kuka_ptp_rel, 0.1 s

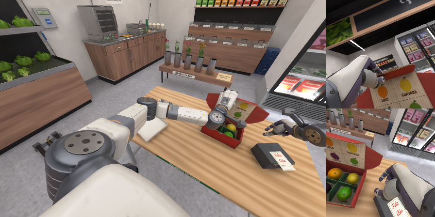R joints 71 32 -72 78 56 -55 58, 714 -105 168, 4 36 -93, 100 -5 2, 14, tips 15 27 124, 15 67 125, 7 44 74, -10 40 66, -21 39 59. L joints 63 30 -80 92 -39 -63 113, 736 95 267, 91 -12 -41, -42 -18 -89, 0, tips 15 -38 124, 17 -50 125, 7 -45 63, -10 -43 55, -22 -42 51. Torso joints 672. Base. Head 43 42. Camera 111 57 630, 54 50 -67, 68 -73 0

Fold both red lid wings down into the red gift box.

R: GRIP(13.4)
L: PTP_REL {A1 0.57, A2 0.03, A3 0.42, A4 0.19, A5 2.48, A6 0.28, A7 -1.53}
L: GRIP(0.2)
